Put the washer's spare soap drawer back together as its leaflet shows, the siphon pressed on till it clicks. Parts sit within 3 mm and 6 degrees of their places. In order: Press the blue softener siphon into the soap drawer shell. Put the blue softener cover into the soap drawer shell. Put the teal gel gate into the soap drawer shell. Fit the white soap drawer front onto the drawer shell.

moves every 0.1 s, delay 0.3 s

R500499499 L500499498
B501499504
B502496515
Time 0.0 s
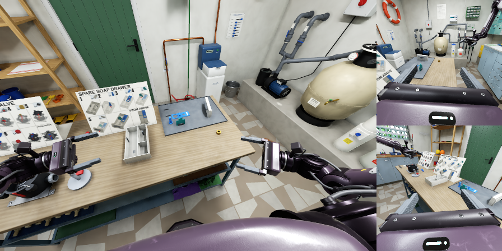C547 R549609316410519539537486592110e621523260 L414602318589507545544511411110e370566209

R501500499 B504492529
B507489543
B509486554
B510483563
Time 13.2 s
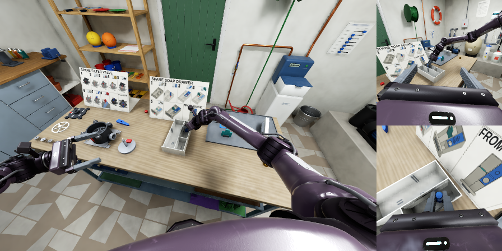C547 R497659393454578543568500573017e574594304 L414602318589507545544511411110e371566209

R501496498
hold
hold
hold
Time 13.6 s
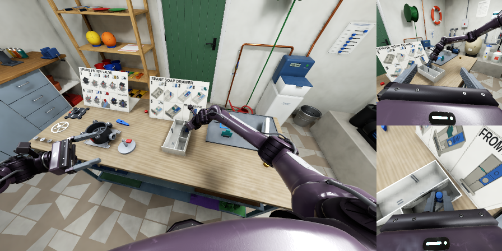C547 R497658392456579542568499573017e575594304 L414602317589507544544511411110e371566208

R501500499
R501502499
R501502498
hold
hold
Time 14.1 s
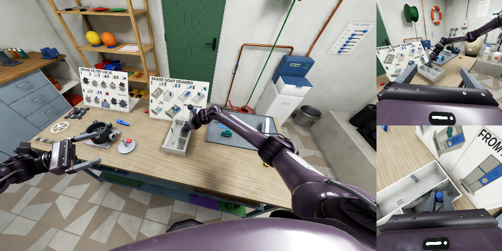C547 R497658392456579542568499573017e575594304 L414602317589507544544511411110e371566208

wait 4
R502500498
hold
R501500498498500499500
hold
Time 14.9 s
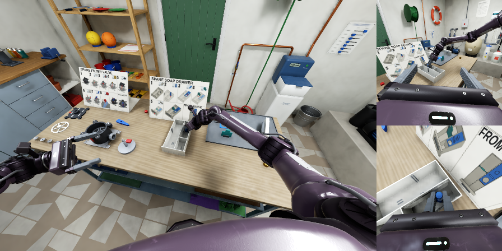C547 R497658392455579542568500573017e575594304 L414602317589507545544511411110e371566208

R501500498500500500510
R501500499500500500508
hold
hold
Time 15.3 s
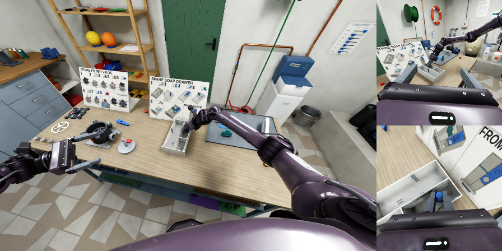C547 R497659392455579542568500573017e575594304 L414602317589507544544511411110e371566208

R501499499
hold
hold
hold
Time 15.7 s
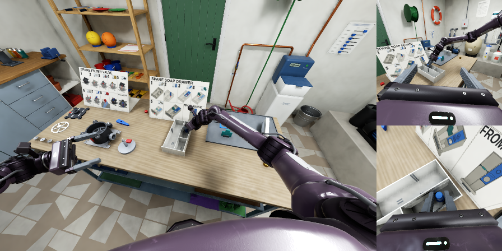C547 R497659392455579541568500573025e575594304 L414602317589507545544511411110e371566208

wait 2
R502487499
R502475499
R502467498
R504464495
R509459491500501500500
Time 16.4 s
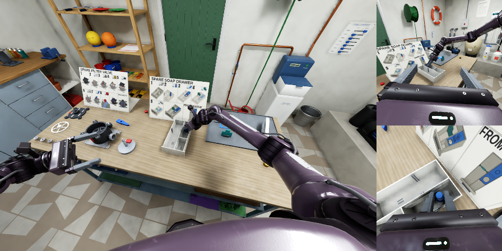C547 R497657392455579541568500573025e575593304 L414602317589507544544511411110e371566208

R514459484499502500500
R518457479499502500500
R520456476499502500500
R522456476499502500500e518490495
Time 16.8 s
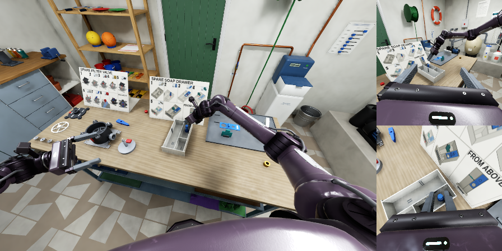C547 R500639389456579542569500572025e583588304 L414602317589507544544511411110e371566208

R524456478499504500500e517487496
R529458484498507499500e520475499
R534461491497510499500e522464501
R537470502496513499500e519462501
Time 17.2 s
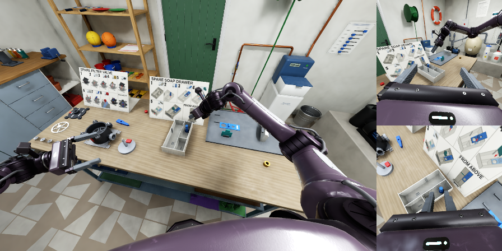C547 R507622381457579543571500570025e590585302 L414602317589507544544511411110e371566209

R539481512495516499500e512465502
R538490520495518499500e504471504
R535498525495518499500e497477507
R533502527496518498500e493480509
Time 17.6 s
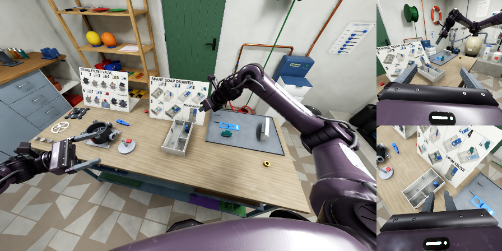C547 R520606377465581546581502559025e600571302 L414602317589507544544511411110e370566209

R532502526496518498500e492481509
R531502525496517499500e489481510
R529501523497516499500e488485510
R523501517498512499500
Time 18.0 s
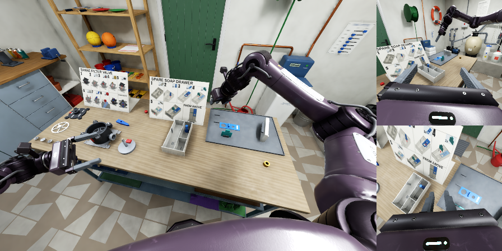C547 R536604388479586547594504534025e600560303 L414602317589507545544511411110e370565209

R515500511498508499500
R508500505499504499500
hold
hold
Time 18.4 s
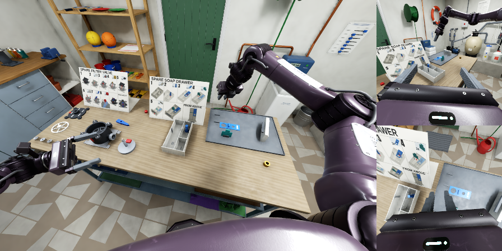C547 R549605398492589546599504511025e595554307 L414601317589507545544511411110e370565208

hold
R501500498
R501503499 L501502498
R501509499e497510502 L501508498e500509502
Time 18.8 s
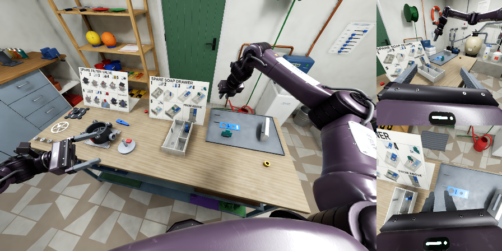C547 R550605399494589546600503508025e595554307 L414602317589507544544511411110e370565208

R500516499e497518502 L501514497e500517501
R500522498e497520502 L501521497e499518502
R501524499e498521501 L501523498e499519503
R501523499e498523501 L500522498e499521503
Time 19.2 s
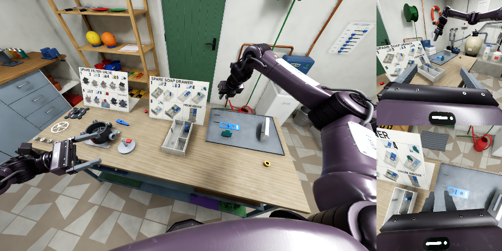C547 R550606400494589546600503508025e595554308 L414602317589507544544511411110e370566209

R501520499e497522502 L501519498e500521501
R501520498e497522502 L501520497e500522501
R501520498e497521502 L501520497e500522501
R501521499e497521502 L501520497e500521501
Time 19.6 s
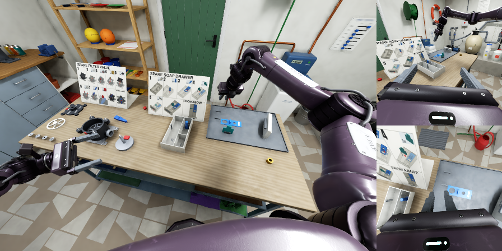C547 R550607399494589546600503508025e595554307 L414603317589507544544511411110e370565209

R500520499e497521502 L501519497e500520501
R500519499e497520502 L501518498e500519501
R501519499e497521502 L501519498e500520501
R501520499e497522502 L501520497e500522501
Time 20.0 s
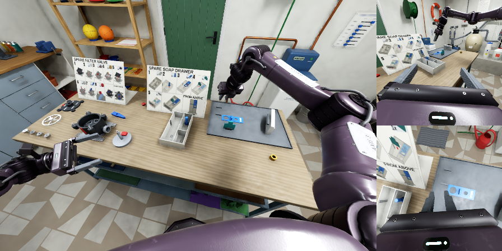C547 R550607399494589546600503508025e595556307 L414604317589507544544511411110e370567209

R501520498e497521502 L501518497e500521501
R501516498e497518502 L501514498e500519500
R501509499e497513502 L501508498e500516499
hold
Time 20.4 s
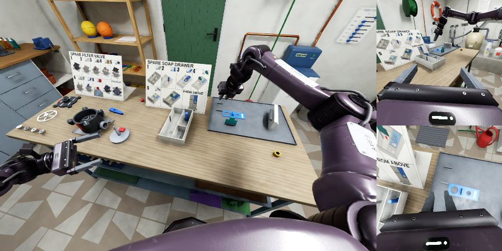C547 R550607400494589546600503508025e595555308 L414604317589507544544511411110e370565209

L501499497
hold
hold
R501501499
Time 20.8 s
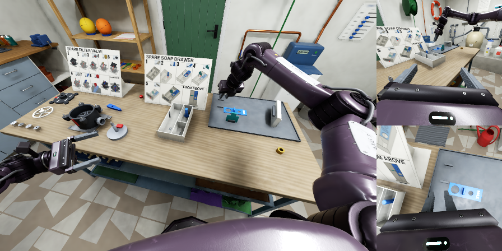C547 R550605399494589545600503508025e595553308 L414601317589507545544510411110e370565208

R503502499500501500500
R510505499499504500500
R518510500498508499500
R526515501497511499500
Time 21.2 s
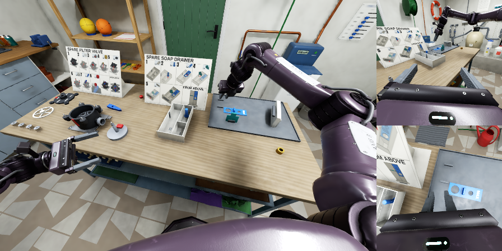C547 R550605399493589546600503508025e595553308 L414601317589507545544511411110e370565209

R531518501497513499500
R533519501497513499500
R529517501497512499500
R521512500498509499500
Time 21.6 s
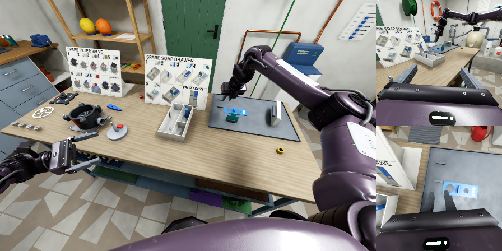C547 R559610400500590543600502495025e595555307 L414602317589507545544511411110e370565209

R513507499499506499500
hold
R502500499
hold
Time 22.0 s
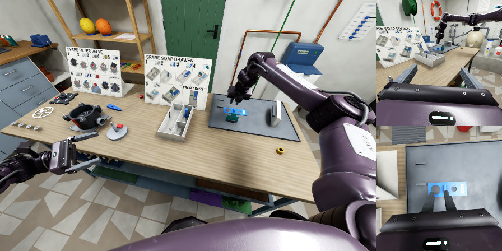C547 R569617401508592539598500480025e595556307 L414601317589507545544511411110e370565209

hold
hold
hold
R499499499
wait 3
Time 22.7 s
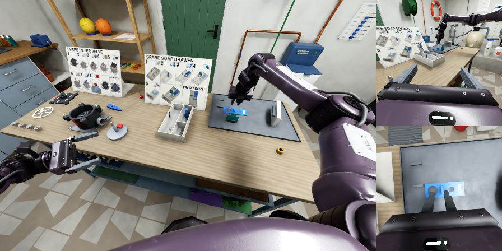C547 R570617401509592538597500478025e595556307 L414602317589507544544511411110e370565209

R505507498
R509515498
R509518499
R505517502500500501500
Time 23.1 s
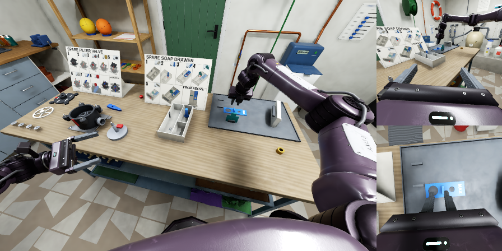C547 R570617401509592538598500478025e595556308 L414602317589507544544511411110e370565209

R503517503
R502516504
R501515504
R501513503
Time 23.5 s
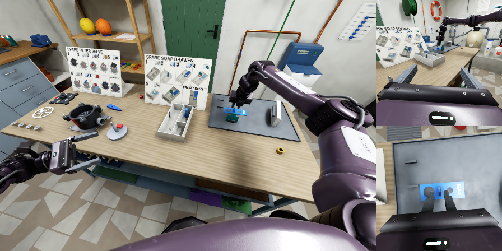C547 R573625401509592538597500478025e596559307 L414601317589507545544511411110e370565209

R501507501500501500500
hold
hold
hold
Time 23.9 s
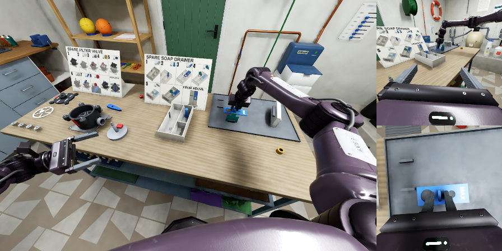C547 R573632403509592538597500478025e594561308 L414602317589507545544511411110e370565209

R501499499500500500476
hold
hold
hold
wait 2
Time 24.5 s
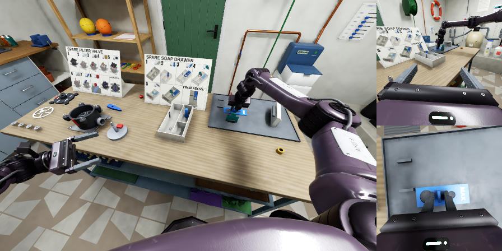C547 R574632403509592538597500477025e593562308 L414602317589507544544511411110e370565209

hold
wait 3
R500488499
R500476499
R499468498500499500500
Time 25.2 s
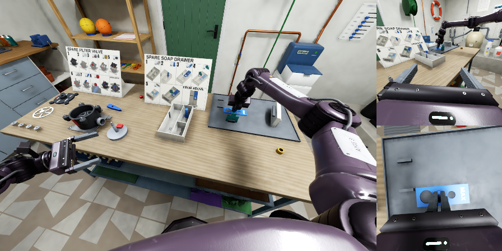C547 R574632403509592538597500477007e593562308 L414602317589507544544511411110e370565209

R495466497500496500500
R485468495500491500500
R476473493500486500500
R470477492500483500500
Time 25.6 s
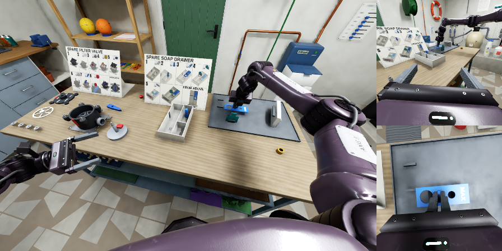C547 R573624403509592538597500478007e594558308 L414602317589507544544511411110e370565209

R469479492500483500500e496485503
R469483491500483500500e496480502 Le501500500
R469485491500482500500e494485504
R469489491500482500500e492494505
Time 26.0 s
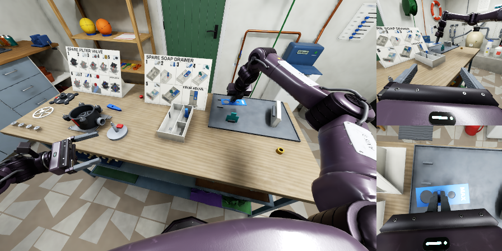C547 R564611401501592539600500497007e594554308 L414602317589507544544511411110e370565209

R468492492500482501500e492495504
R469497491500482501500e492500505
R469497491500482500500e491500505
R469498491500482500500
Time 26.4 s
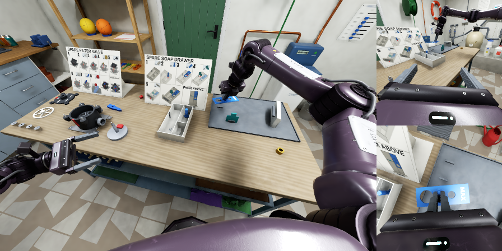C547 R548605398490592538596500527007e592548309 L414602317589507544544511411110e370566209

R469500490500482500500
R469500490500482500500e487495506
R469500490500482500500e485487506
R470501491500483501500e486488505
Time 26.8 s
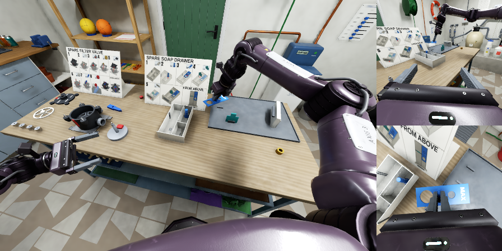C547 R534605394480592533585500552007e589548311 L414602317589507544544511411110e370565209

R471503491500483501500
R471505490500482500500
R470507490500482500500
R470508490500483500500
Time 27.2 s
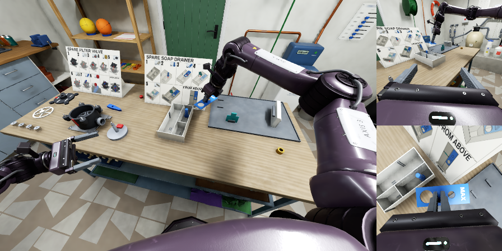C547 R521605391473592527571500571007e585544313 L414602317589507545544511411110e371565209

R471509490500483500500
R472510490500483500500
R475510491500485501500
R481508493500488501500
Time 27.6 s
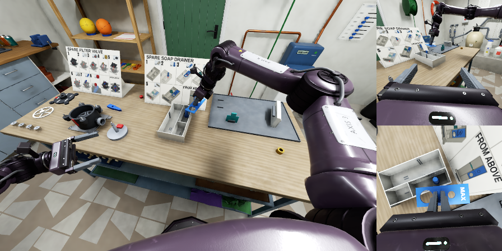C547 R508608387466592519549500587007e577544316 L414602317589507545544511411110e371565209

R489505495500492500500
R495501497
R500499498500499500500
hold
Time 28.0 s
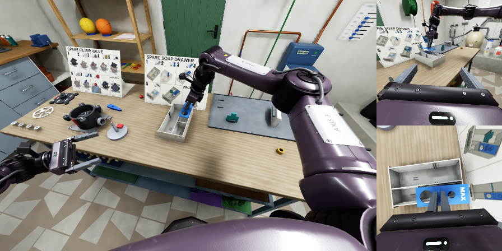C547 R496613384463592510526500597007e568545318 L415602317589507545544511411110e371565209

hold
R501500499
hold
hold
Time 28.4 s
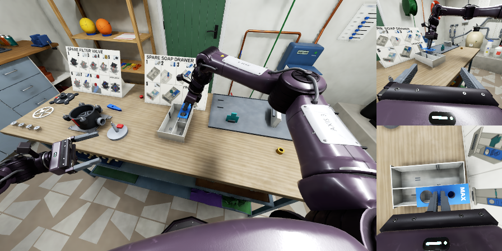C547 R495613384463592509524500597007e567545319 L415602317589507544544511411110e371565209

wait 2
R502501499505500501500
R502503499509501501500
R502504499512502502500
R501504499513501502500
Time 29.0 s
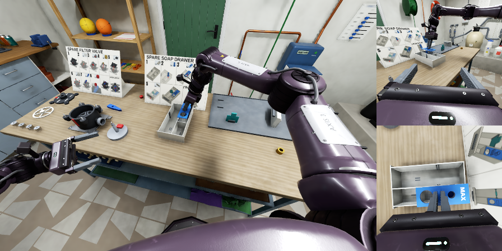C547 R495613384463592509524500597007e567545319 L415602317589507545544511411110e371565209

R501506498509501501500
R501507498504501501500
R502506498501500500500
R502504498498500499500
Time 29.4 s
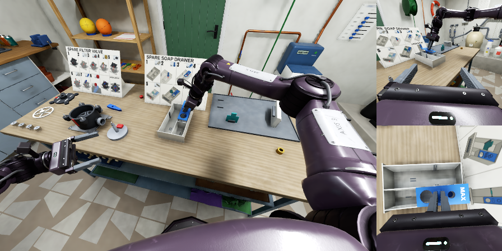C547 R495615384461589525526485595007e577548316 L415602317589507544544511411110e371565209

R502504498494500497500
R501506499491499496500
R501507499489500499500
R501508499489500502500
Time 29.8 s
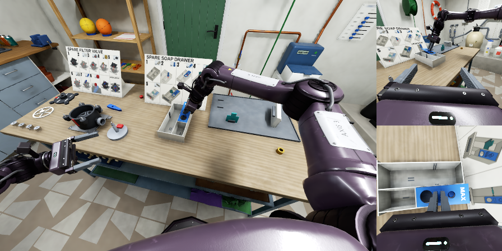C547 R495618383462588527527482595007e578549316 L414602317589507545544511411110e371565209

R502508499493500502500
R502506499
R501503498499500500500
hold
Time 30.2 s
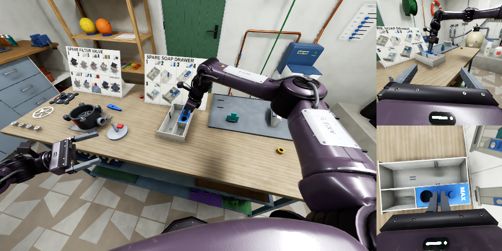C547 R495621383463592513526497597007e570549318 L415602317589507545544511411110e371565209

hold
hold
R501502499500500500517
hold
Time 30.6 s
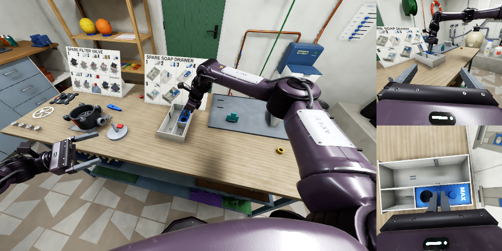C547 R495623383463592510526500597007e568550319 L415602317589507545544511411110e371565209

hold
hold
hold
hold
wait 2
